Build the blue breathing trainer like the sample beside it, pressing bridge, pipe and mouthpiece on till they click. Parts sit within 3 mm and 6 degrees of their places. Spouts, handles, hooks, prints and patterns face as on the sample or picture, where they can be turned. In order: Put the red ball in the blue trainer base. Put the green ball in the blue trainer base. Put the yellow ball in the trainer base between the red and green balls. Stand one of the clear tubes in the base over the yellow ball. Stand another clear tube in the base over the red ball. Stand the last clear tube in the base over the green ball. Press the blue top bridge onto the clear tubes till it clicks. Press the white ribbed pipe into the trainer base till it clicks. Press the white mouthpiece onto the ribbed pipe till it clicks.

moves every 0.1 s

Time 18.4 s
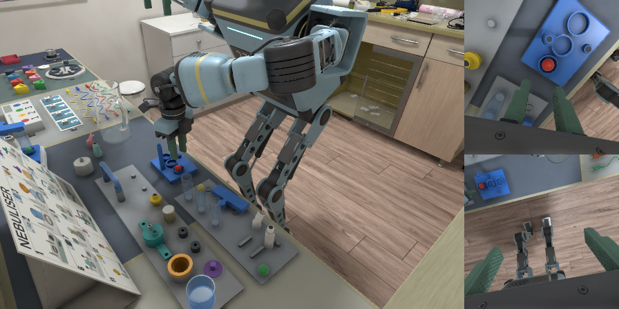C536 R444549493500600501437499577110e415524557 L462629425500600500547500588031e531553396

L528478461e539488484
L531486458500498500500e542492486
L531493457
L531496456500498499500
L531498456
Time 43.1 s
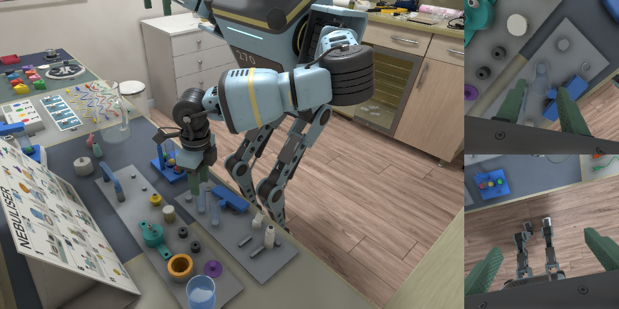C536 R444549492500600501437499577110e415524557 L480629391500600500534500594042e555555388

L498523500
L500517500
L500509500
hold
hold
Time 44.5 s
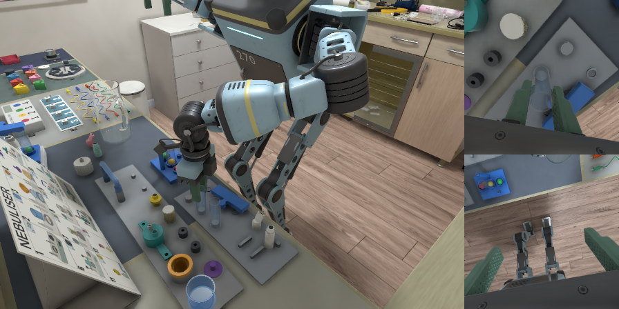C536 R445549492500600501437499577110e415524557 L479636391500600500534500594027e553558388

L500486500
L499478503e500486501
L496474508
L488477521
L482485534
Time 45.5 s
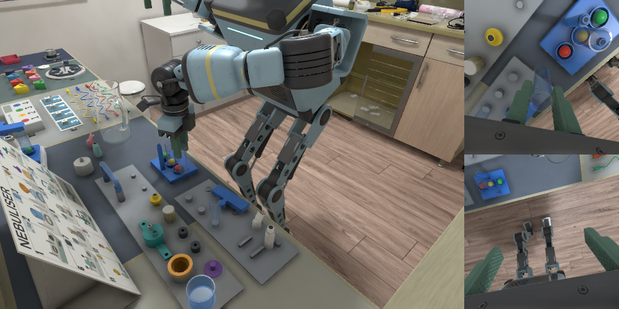C536 R445549492500600501437499577110e415524557 L465623419500600500534500594027e536550394

L480505538499500500500
L485506528
L492507516
L497504507
hold
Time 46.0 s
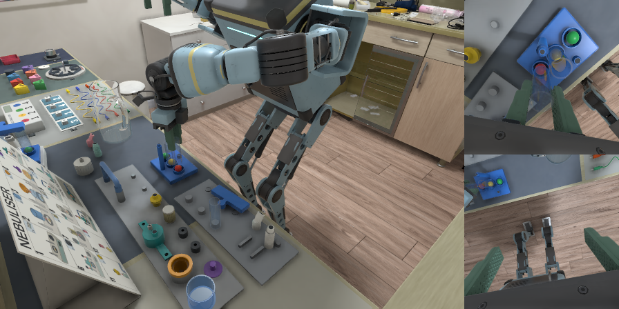C536 R445549492500600501437499577110e415524557 L458626432500600499534500594027e525551399

L500500500
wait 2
L500504499
L500507499501500499500
L500509499
L500509499
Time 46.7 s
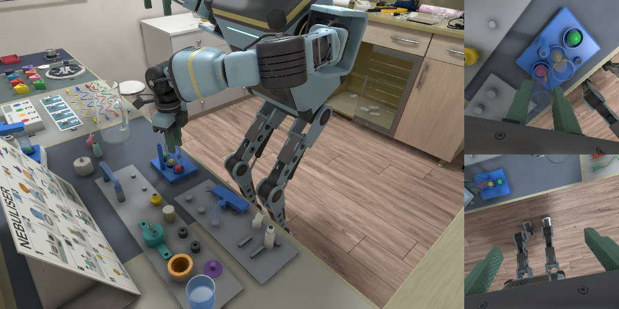C536 R445549492500600501437499577110e415524557 L458629431501600500534499594027e525553399

L500509500
L500509500
L500508500
L500507500
L500504500
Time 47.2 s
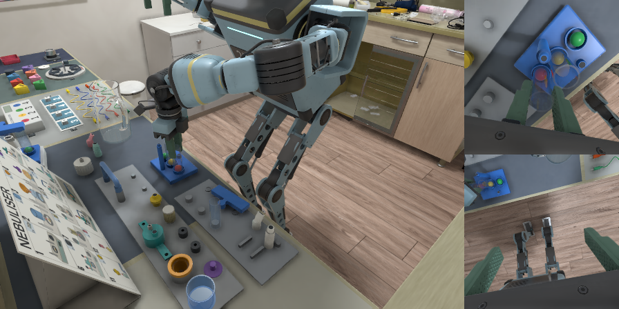C536 R445549492500600501437499577110e415524557 L458633431501600500534499594027e524556399

L500502500
hold
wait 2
L500500500500500500509
hold
hold
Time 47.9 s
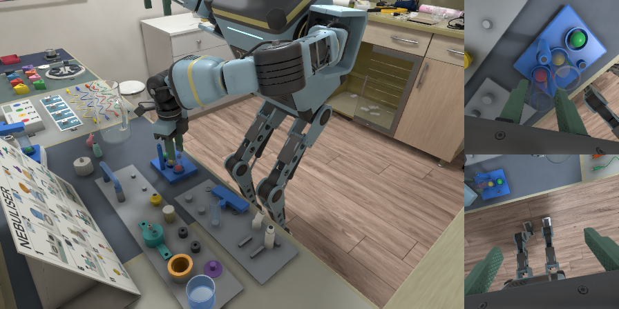C536 R445549492500600501437499577110e415524557 L458634431501600500534499594036e524556399

hold
hold
hold
hold
L500491500
L500482500e502488500
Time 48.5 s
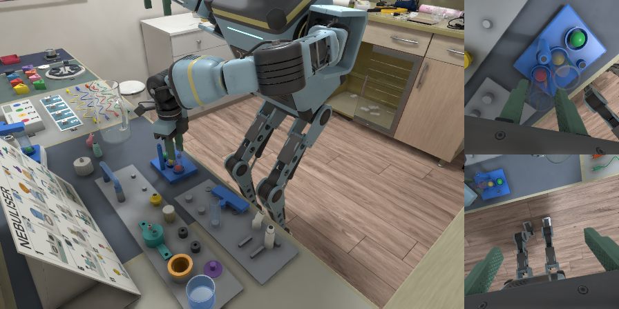C536 R444549492500600501437499577110e415524557 L458633431501600500534499594036e525555399

L501476499e505484499
L503475496
L511480484
L519488469500500500505
L526495459e535497484
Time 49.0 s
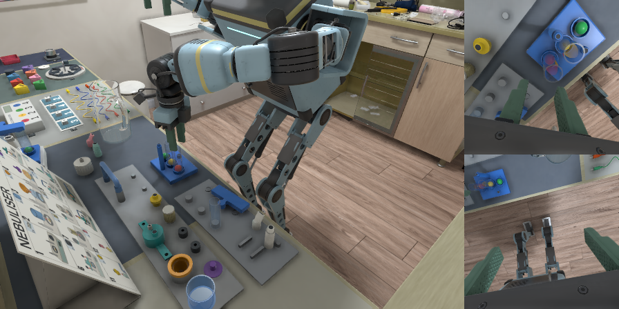C536 R444549493500600501437499577110e415524557 L463622424501600500534500594038e532550396

L529498455e538499484
L530500454e541502485
L530501453e539503488
L530501452500500500500e539504490
L530501453e535503493
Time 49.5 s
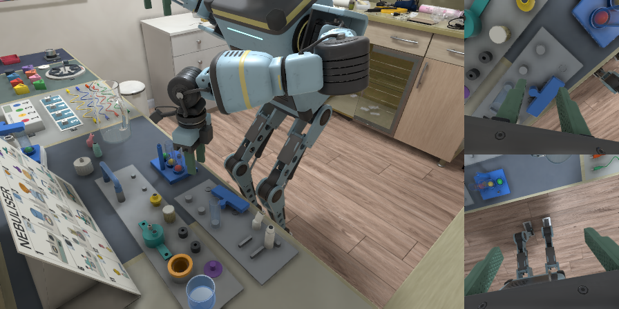C536 R444549492500600501437499577110e415524557 L479622399500600500534500594041e554551389

L530502454
L527504457500500500500
L520506468
L513507481
L505504492
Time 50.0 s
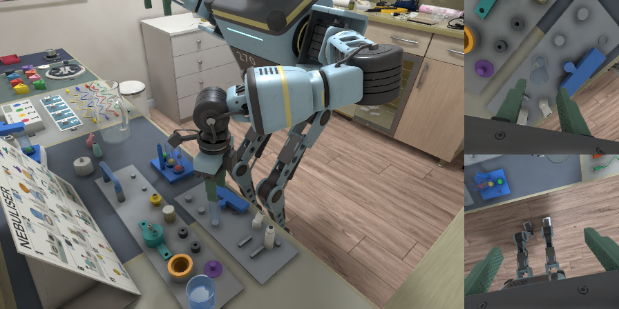C536 R445549492500600501437499577110e415524557 L491624379500600500534500594041e567554387

L501501497
hold
hold
L497506501
L494513502
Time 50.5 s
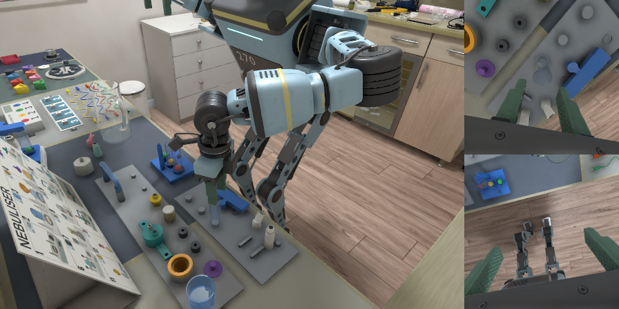C536 R445549492500600501437499577110e415524557 L491625379500600500534500594041e566554387

L494521502e491506500
L496524501e492506500
L498522501
L500517501
L500509500
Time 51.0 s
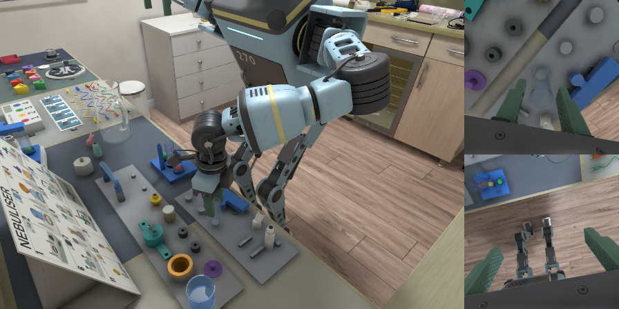C536 R445549492500600501437499577110e415524557 L489637379500600500534500594041e563558387

hold
hold
L500500500500500500484
hold
hold
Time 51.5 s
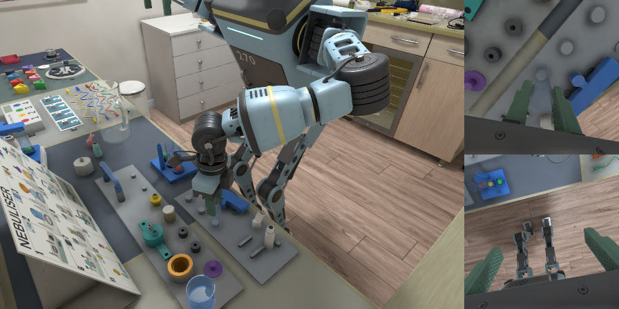C536 R445549492500600501437499577110e415524557 L489637379500600500534500594028e562558387

hold
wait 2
L500492500
L499481500
L498465502
L497454505e505481501
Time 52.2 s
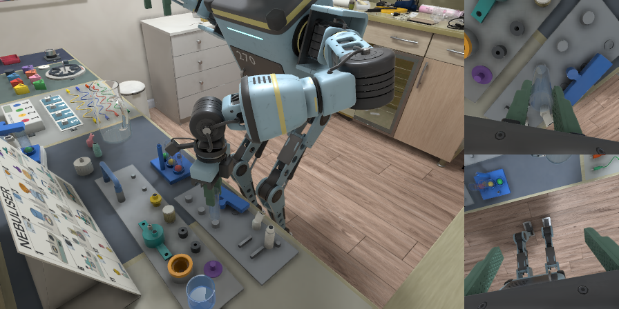C536 R445549492500600501437499577110e415524557 L489626380500600500534500594028e564555387

L493450512e499478503
L487453520500500500500e492478504
L481462530e484481505
L476469537e477483506
L473480542e472487507
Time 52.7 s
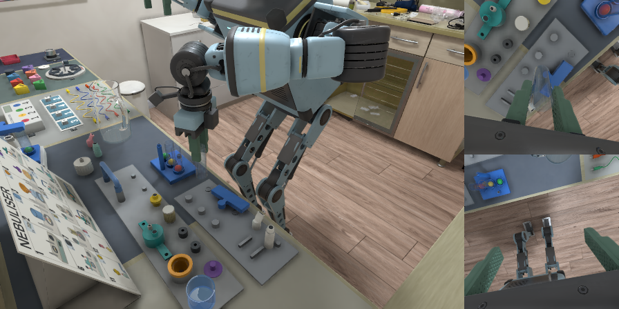C536 R445549492500600501437499577110e415524557 L479605395500600500534500594028e558545389

L470487545e468489509
L470494546500500500500e465491511
L470497546e464492513
L470499546e462495515
L470501546e463496517
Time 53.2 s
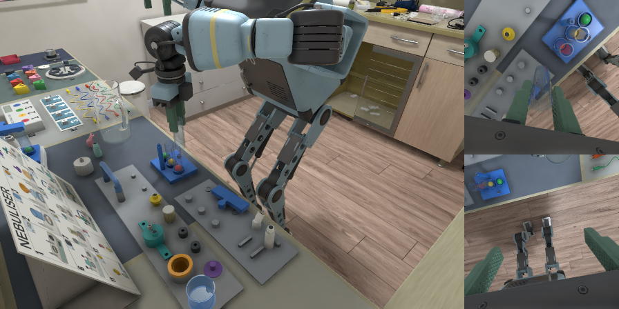C536 R445549492500600501437499577110e415524557 L463602420500600500534500594028e538540395

L470501546e461498520
L470500546e462497523
L471501545e463498525
L473504542e465500526
L480516531
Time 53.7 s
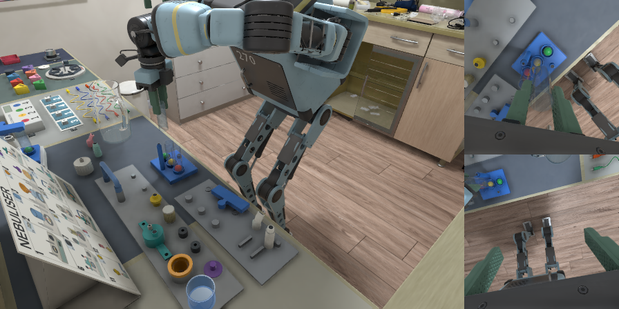C536 R445549493500600501437499577110e415524557 L448604444500600500534500594028e518539408

L489530517
L496543506
L499547500
L500538499e496518499
L500524500499500501500
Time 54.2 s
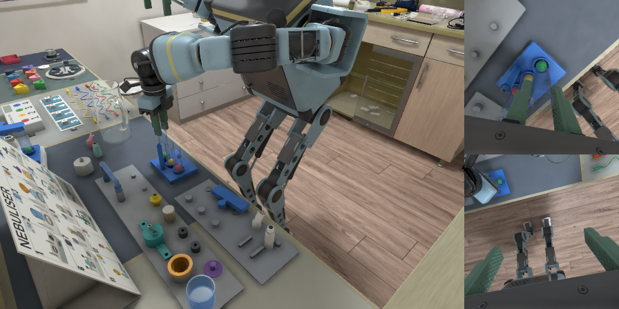C536 R444549492500600501437499577110e415524557 L446624447500600501534499594028e512550410

L500511500
L501504500500500500500
hold
hold
hold
L499503500500500499500
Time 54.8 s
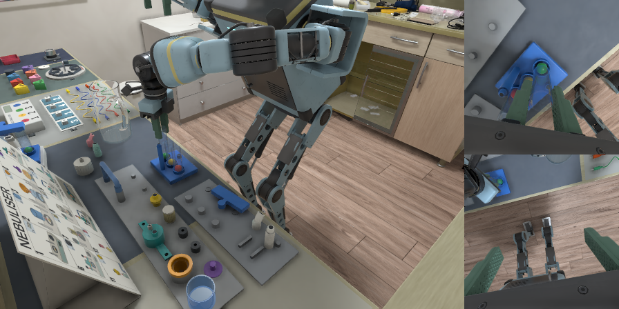C536 R445549492500600501437499577110e415524557 L446626447500600500534500594028e511551410

L499507500
L499510501
L500510500
L500509500
L500509500
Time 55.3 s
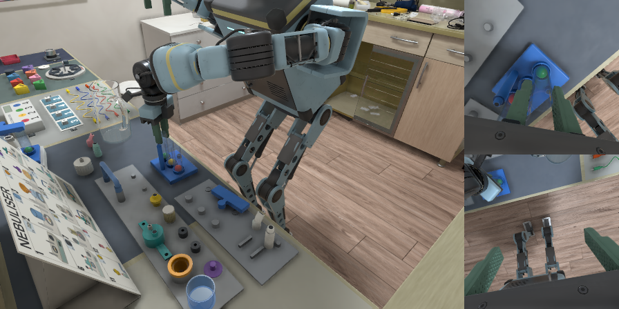C536 R445549492500600501437499577110e415524557 L446631447501600500534500594028e510554411

L500508500
L500507500500500500497
L500505500
hold
hold
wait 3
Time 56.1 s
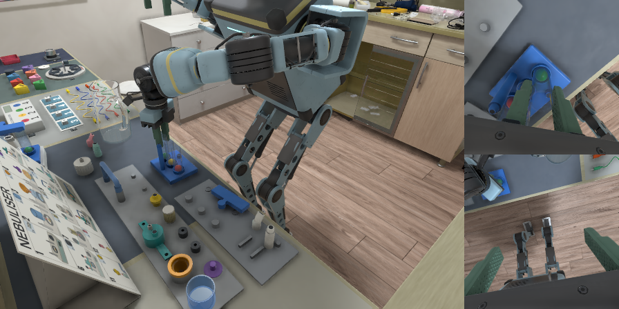C536 R445549492500600501437499577110e415524557 L446634447501600500534500594027e510556411

L500499500500500500509
hold
L500500500
hold
hold
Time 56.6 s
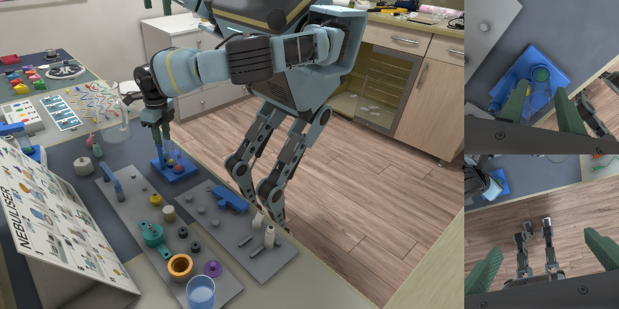C536 R445549492500600501437499577110e415524557 L446634447501600500534500594036e510555411

hold
hold
hold
L500492500
L500483500
L501476499500501500500e502484500
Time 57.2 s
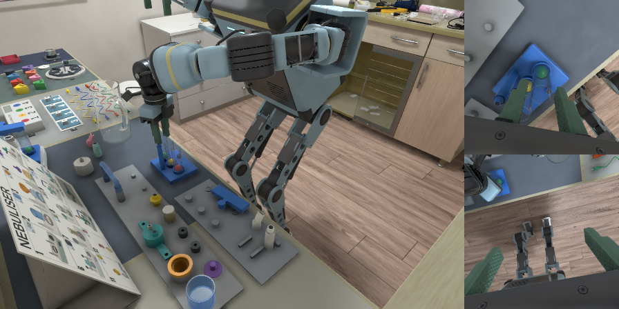C536 R445549492500600501437499577110e415524557 L446629447501600500534500594036e510554411

L503473497500502500500
L513478488500504500500
L524485477500506500537
L533493467500506500500e535492474
L537497464500505499500e540496473
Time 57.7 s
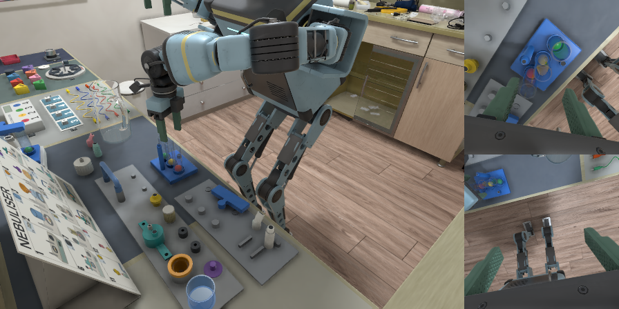C536 R445549492500600501437499577110e415524557 L455621438500600499542500591059e521547403

L538499463501505499500e543499474
L538501463501506500500e544501477
L538500462500507500500e546499480
L538501464500507499500e546502483
L537499464500506500500e545501487
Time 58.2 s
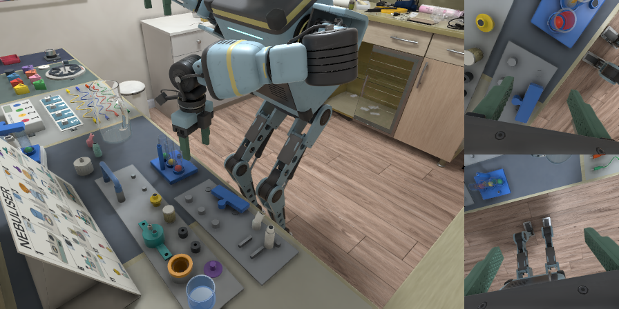C536 R445549492500600501437499577110e415524557 L478620415500600500553500585073e546547391

L538502463500506500500
L537505464500507500500
L535512466500507499500
L528524472500507499500
L520533480500507500500e518513498
